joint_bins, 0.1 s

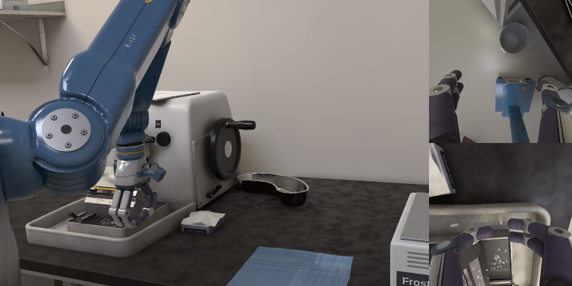R joints 146 34 108 136 41 62, 492 -365 41, 0 0 -100, -68 73 0, 22, tips 0 -20 130, 12 19 130, -12 19 130. L joints 128 0 66 0 -61 90, 658 225 98, 0 0 -100, 0 -100 0, 126, tips 0 75 145, 12 -74 147, -12 -74 147. Torso joints 656. Camera -579 -203 416, 93 -30 -19, -32 -95 -6

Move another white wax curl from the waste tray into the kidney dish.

124 128 128 127 124 129 44 128 128 128 128 128 128 128 128 128 128 128 128 128 128 128 255 128 128 128 128 128 128 128 128 128 128
